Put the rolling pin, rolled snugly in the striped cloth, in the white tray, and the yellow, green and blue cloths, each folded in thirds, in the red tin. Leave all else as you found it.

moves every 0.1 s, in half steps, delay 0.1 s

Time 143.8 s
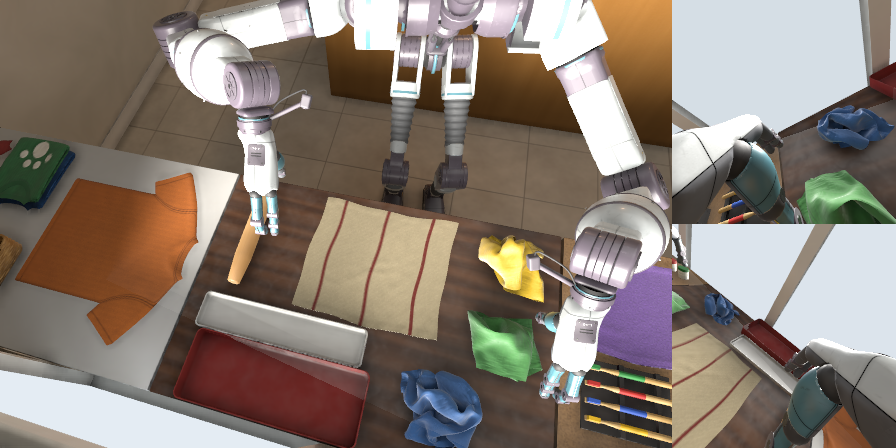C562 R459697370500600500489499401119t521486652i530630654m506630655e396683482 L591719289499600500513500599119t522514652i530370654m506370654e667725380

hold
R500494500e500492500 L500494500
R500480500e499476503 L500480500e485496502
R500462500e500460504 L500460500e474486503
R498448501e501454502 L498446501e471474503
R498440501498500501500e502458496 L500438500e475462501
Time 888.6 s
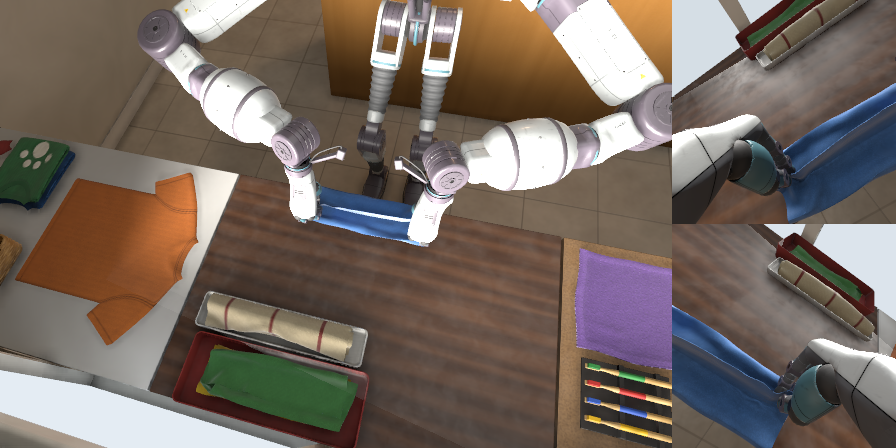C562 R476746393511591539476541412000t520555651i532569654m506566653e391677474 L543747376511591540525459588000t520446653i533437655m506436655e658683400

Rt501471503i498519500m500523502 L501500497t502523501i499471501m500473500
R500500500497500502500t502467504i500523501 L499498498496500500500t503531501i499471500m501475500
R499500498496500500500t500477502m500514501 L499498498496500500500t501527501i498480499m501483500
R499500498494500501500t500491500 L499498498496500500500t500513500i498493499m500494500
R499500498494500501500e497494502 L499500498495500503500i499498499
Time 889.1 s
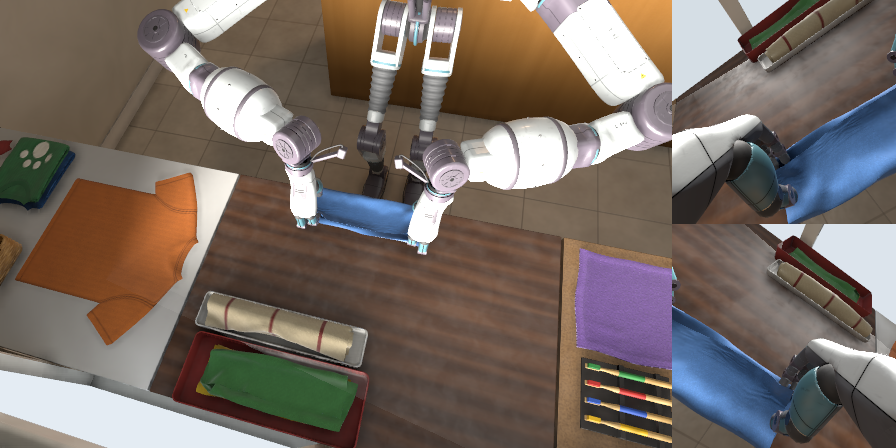C562 R476746393511592537476538411048t521523654i530592655m506591655e391678475 L543747375510592537525462589048t522476653i530408655m506407655e659683400

R500502496492500502500 L498500497492500502500
R497502490489500504500 L498500489489500504500t500499500
R495500484484500505500 L494500482484500505500
R494500478482500506500 L494502478481500504500
R492502474480500505500 L492502479480500505500
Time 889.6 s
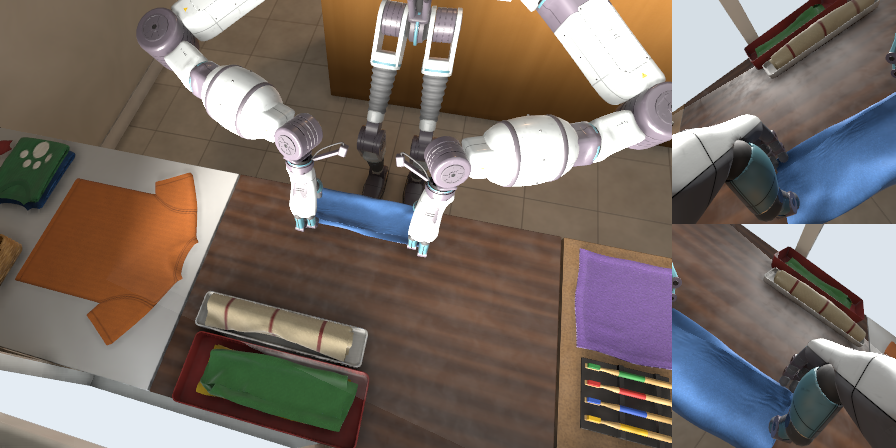C562 R476747391508595529475530408050t521522653i530593655m506593655e390677476 L542747373508595530526469592050t522477654i530407654m506407655e660683401

R492502474478500506500 L493500476478500506500
R493502476480500505500 L493502476481500507500
R494498473482500506500 L494500473482500506500e504500502
R492498470484500505500 L492498470484500505500e500498500
R491498473484500505500 L493496472484500505500
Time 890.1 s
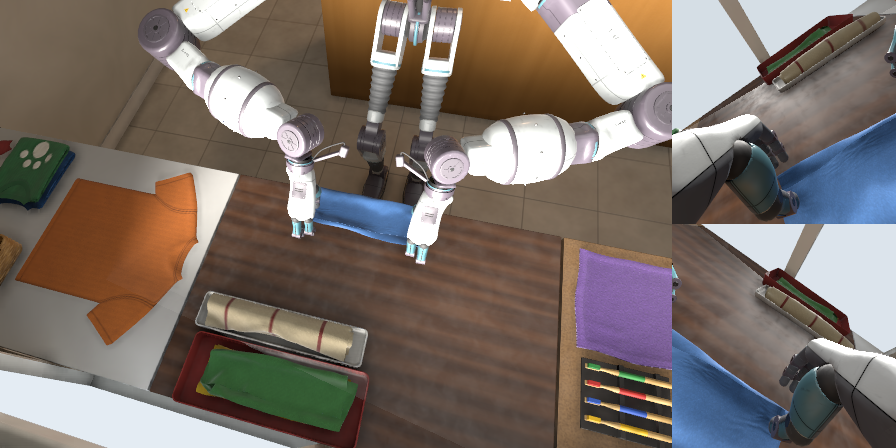C562 R474747383503599512474512404051t521522653i530593655m506593655e390679477 L540748365503599512526488596050t522477654i530406654m506407655e661684402

R492496479484500505500 L494496478484500505500
R497492490486500504500 L497492490486500504500
R502484499486500504500 L500482500486500504500
R503474510486500504500 L502472508486500504500
R505464516486500504500e490490515 L505464516486500504500
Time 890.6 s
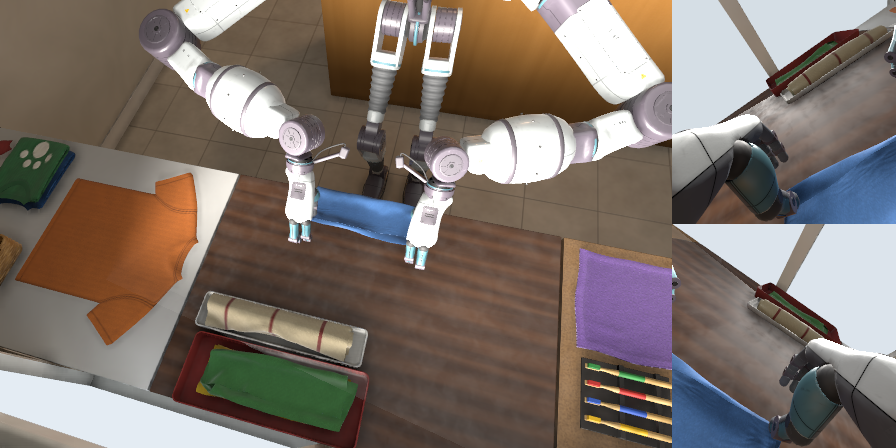C562 R472744379500600499474499404051t521522653i530593655m506593655e389680480 L539745361500600499527501596050t522477654i530406654m506407655e662685404

R504466519486500504500e490488515 L507468519486500504500
R505476520486500504500 L506476522486500504500
R508492530487500505500 L507490528486500504500
R509500536485500506500 L509496536484500505500e520506519
R513504546482500506500 L513504546482500506500e522508522
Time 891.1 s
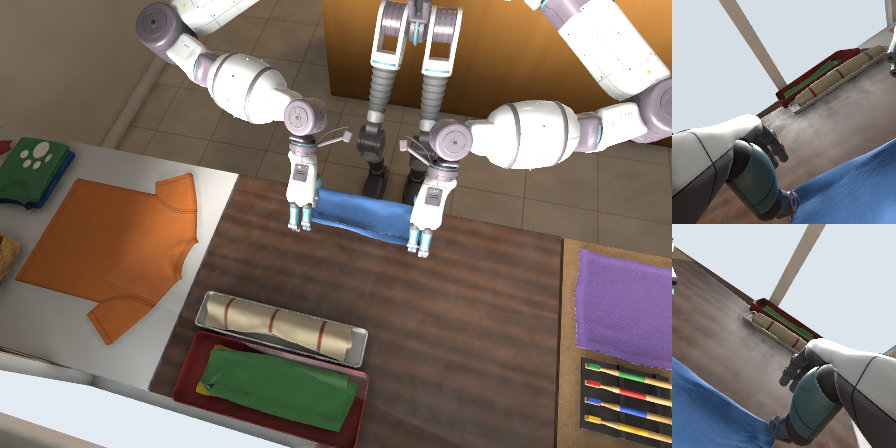C562 R473738383497599488474487404051t521522653i530593655m506593655e387679484 L540739365497599488526512596050t522477654i530406654m506407655e666685406

R516504551481500504500 L514504552481500504500
R516504556481500507500 L514506556481500504500
R515506554481500507500e497520532 L515504554480500505500
R514510548481500507500e498520529 L513508550481500507500
R512512544480500505500e501522530 L510512545480500505500
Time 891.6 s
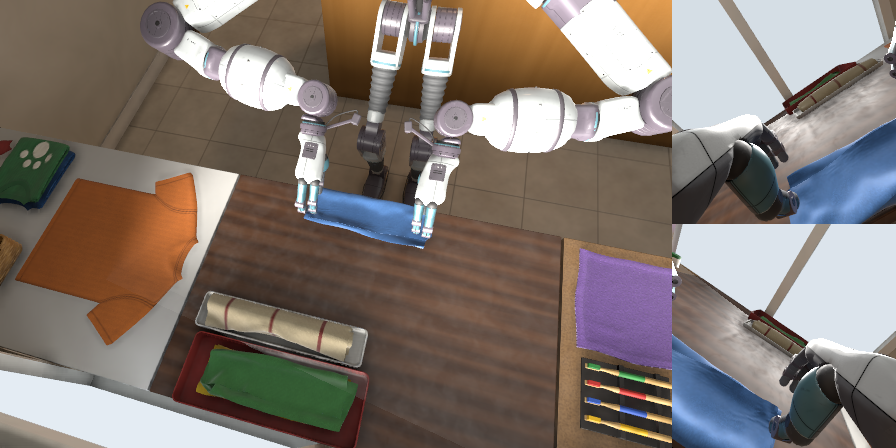C562 R477739395492596472475471408051t521522653i530593655m506593655e386684492 L543739377492596472525529592050t522477654i530406654m506407655e671689413

R512518541478500506500 L508518542478500506500
R511524542476500507500 L507522540476500507500
R510528541476500507500 L507528540475502505500
R510532541476500507500 L507532540475500505500e503534529
R508534537477500509500 L505532536476500507500
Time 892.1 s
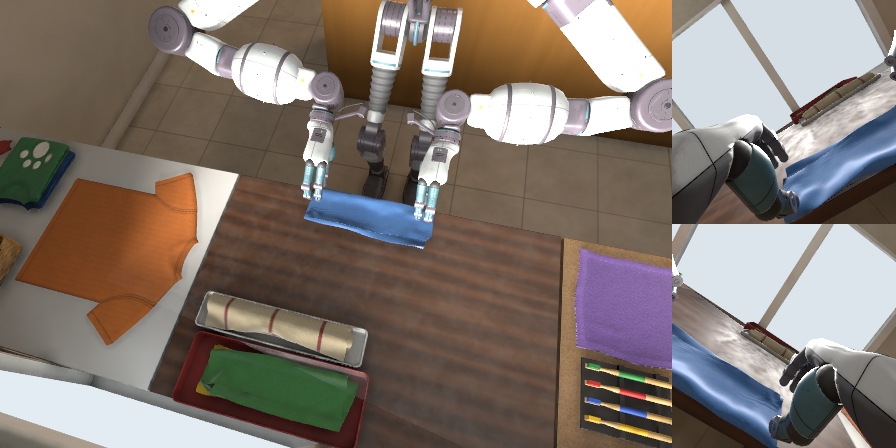C562 R479743405488588454476452416051t521522653i530593655m506593655e387691500 L545743387487588454523548585050t522477654i530406654m506407655e674697420

R507532533479500508500 L503532533478500506500
R506528527482500506500 L502528527481500504500
R505522520486500504500 L502522520486500504500
R503514512490500503500 L502512511
Re501502497
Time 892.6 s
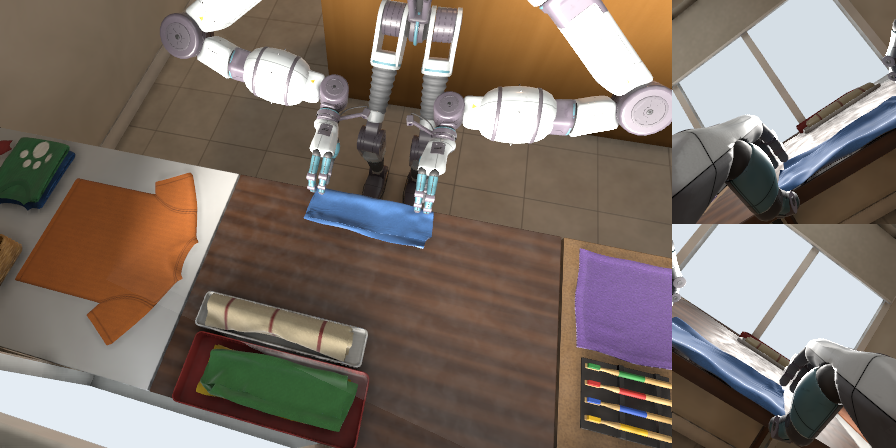C562 R481749413483577439479436426051t521522653i530593655m506593655e390699507 L546750394483577439520564574050t522477654i530406654m506407655e674705427

hold
hold
hold
R501508497 L502508496498500501500
R500516496498500501500 L504518491
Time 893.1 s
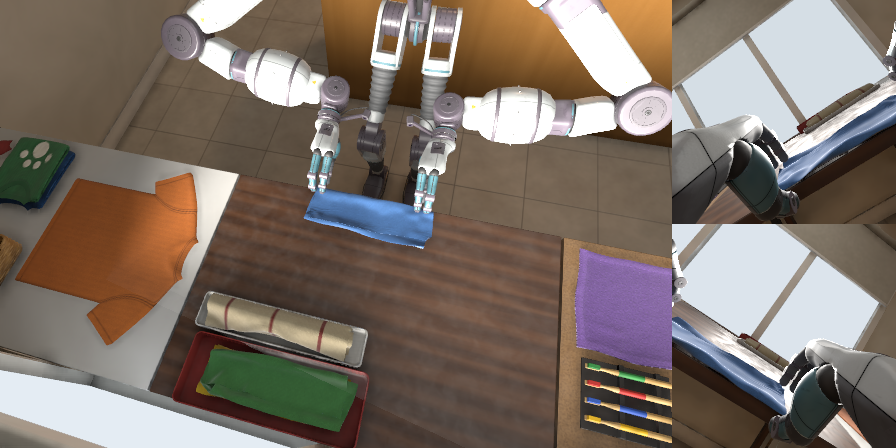C562 R481750413483576438479436426051t521522653i530593655m506593655e390699506 L546750394483577439520564574050t522477654i530406654m506407655e674705427

R500524496497500502500 L506526487496500500500
R500526496496500500500 L506526487496500500500
R501526497 L506526490496500500500e500502500
R499520498497500502500 L503522494e499500498
R500516500 L501518497498500501500e497504499
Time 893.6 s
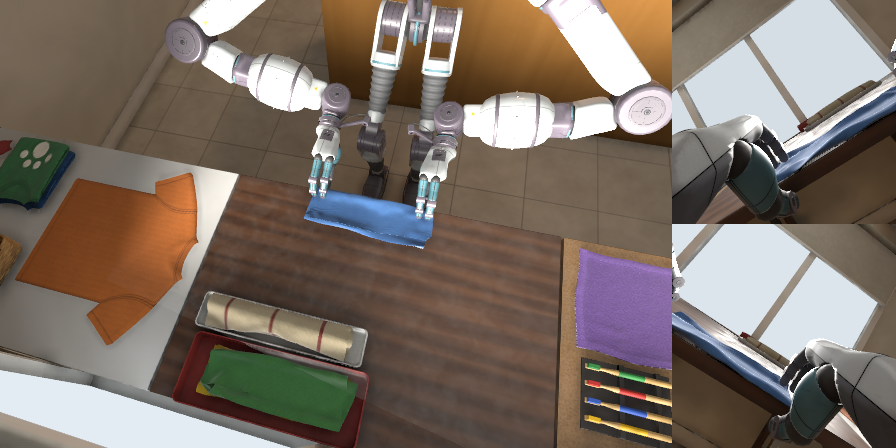C562 R481755412483575436480434428051t521522653i530593655m506593655e392702506 L548756391482575436520566572050t522477654i530406654m506407655e674705428

R500516500 L501514502498500501500e499506503
R501514502499500498500 L500514504e499506503
R502510503497500499500 L501510502498500501500
R500508504 L500508504498500501500
R501508506497500502500 L501508506496500500500
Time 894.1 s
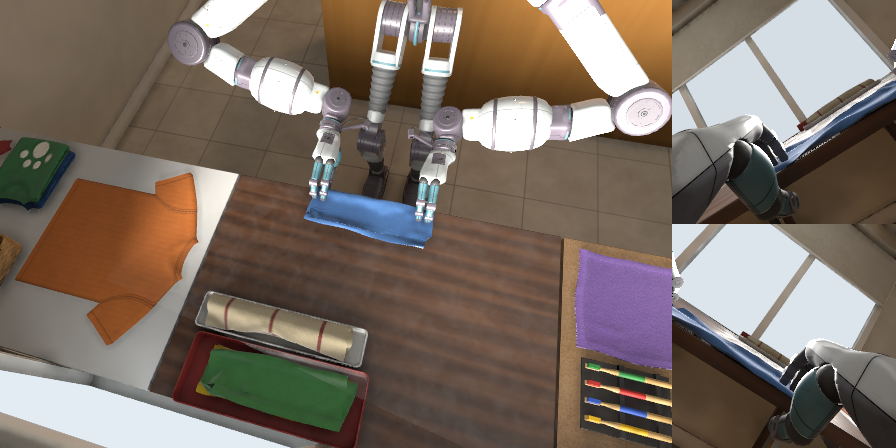C562 R481758412482573434480432430052t521522653i530594655m506595655e393704507 L548759391482573435519568571051t522477654i530406654m506405655e674707428

R501508506497500502500 L502506508496500500500i500501500
R503508510494500501500i500498500m500497499 L503506512495500503500m500504499
R503506510494500501500m500495499 L504506514495500503500
R502506511494500501500 L504506514494500501500i500502500m501505499
R501506509494500501500i499496500m500495499 L505504513494500501500i500503500
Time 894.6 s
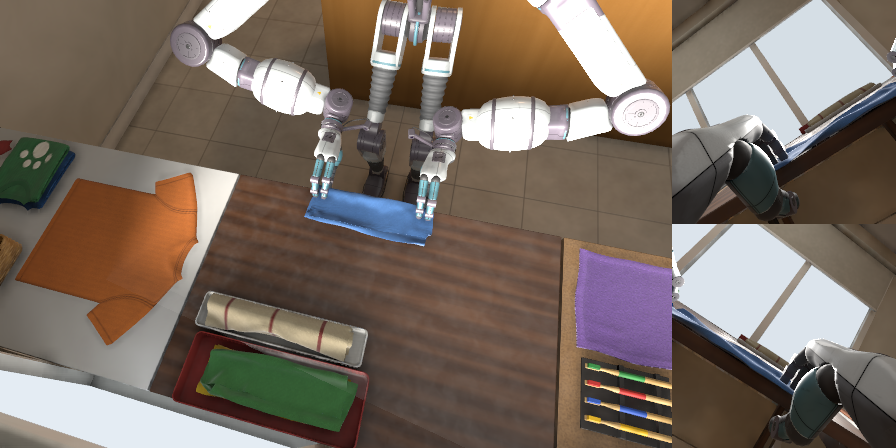C562 R482759414481569431481428433053t521522653i530595655m506595655e394706508 L548760394481570431518572567052t522477654i530406654m505404655e674709430

R502506511494500501500m500495499 L504506514494500501500m501505499
R502506508497500502500 L503506512
R501506506497500502500i500496499m501495499e501502497 L502506511497500502500
R500506504 Lm500505499
Lm499505499
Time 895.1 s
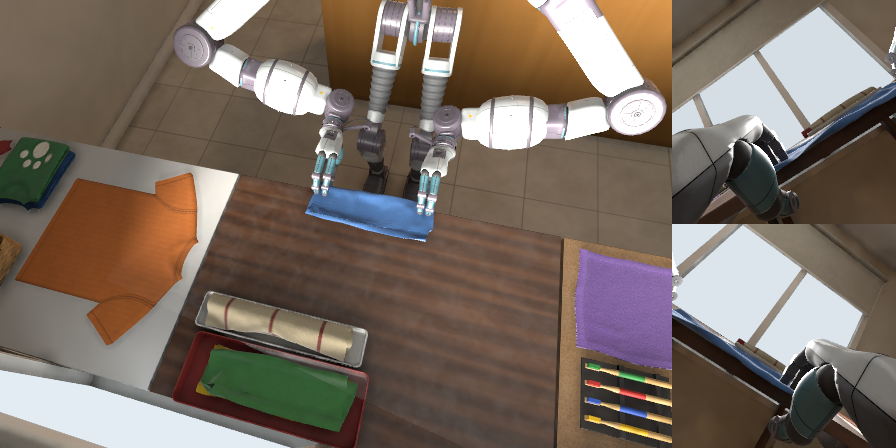C562 R482759415480566427482425437051t521522653i529594655m506594654e394707509 L549760396480566428518575564050t522477654i530406655m507406654e674710432

hold
hold
R499504498500500500500t500503500i501500500m500499500 L500504500498500501500t500496500i500504500m500501500
R499502498496500500500t500507500m499500500 L500502500496500500500t500493500i500507500m501500500
R499502498492500502500t500510500 L499500498492500502500t500490500i500510500m500499500
R499500498490500503500t500507500 L499500498490500503500t500499500i500502500m500501500
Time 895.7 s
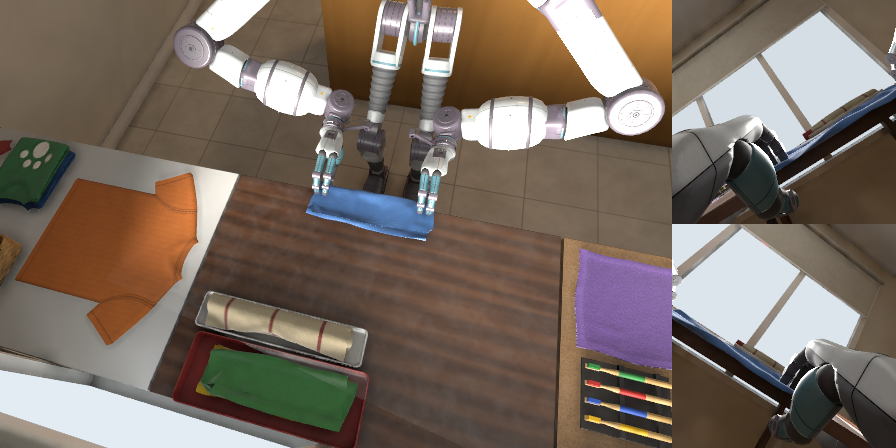C562 R482759416480563425483423439047t521527653i530594654m506594654e395708509 L549760397479564426517577561045t522472654i530409655m506406654e674711433

R499498498490500503500t500505499i499494500m500496500 L500500500490500503500t500493498i500506498m500505499e494504497
R499496498490500503500t500499500i499499500m500499500 L501500502492500502500t499499499i500504499m500501500
R500496500490500503500t500502500i500497500m500496500 L500498500492500502500t499497500i500506500m500503500
R501498502492500502500i500495500m500494500 L500498500491500501500m500505501
R501500502492500502500t500503500i500491500m500491500 L500498500491500501500t500498500i500504500m500509500
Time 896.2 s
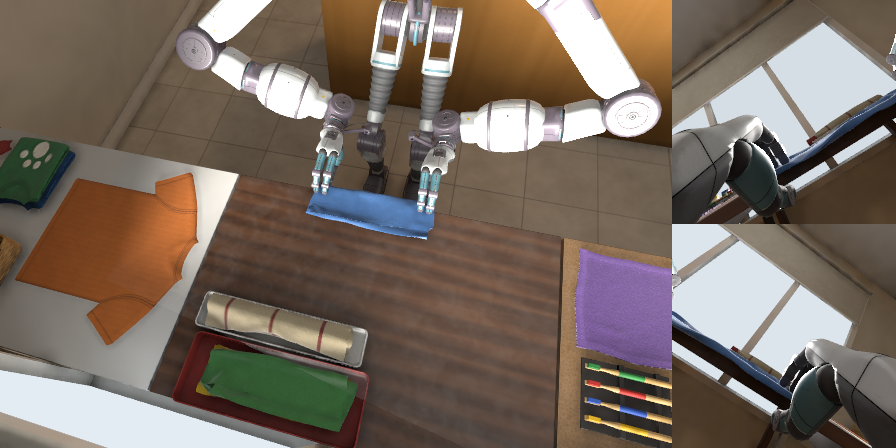C562 R482758415478556420485417446038t522532653i530590654m506591654e396709509 L549759396477557421515582555035t521467653i530415655m506409654e673712432

R500498500494500501500i500499500m500499500 L500498500494500501500t501500500m500503500
Rt501513497i500493498m500497499 L500500500497500502500t501488497i500509498m500502499
Rt500499500i500499500m500498500 Lt500501500i500502500m500501500
Rt499499500i500497500m500496500 Lt500500501i500501500m500504500
Ri500498501m500496501 Li500499500
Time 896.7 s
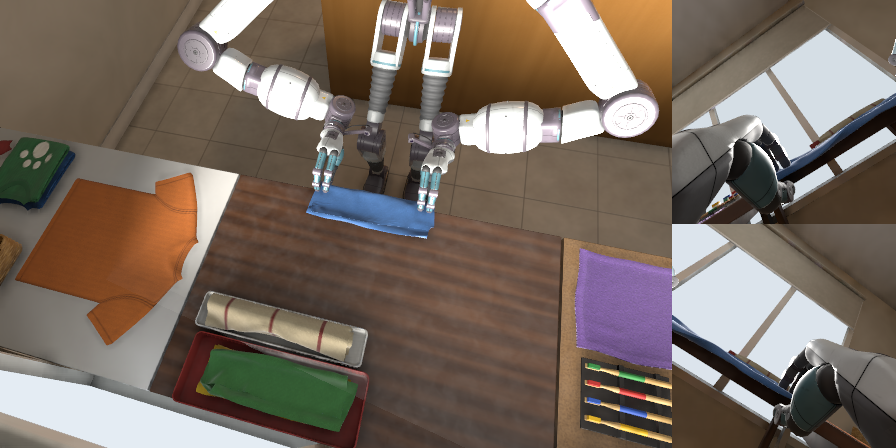C562 R482758415477553419486415449025t522539652i530583654m506584654e396710509 L549758396477553419514585551024t522462652i530419654m506416654e672713433

Rt500502500i500498500m500499500 Lt500495499i500505499m500501499
Rt501515496i500491497m500495498 Lt501483495i500513497m500505498
Rt500499501i500498500m500498500 Lt500499500i500501500m500501500
Rt500504499i500495499m500496499 Lt500496499i500504499m500502500
Rt501508498i500490498m501494499 Lt500499500i500504499m500501500
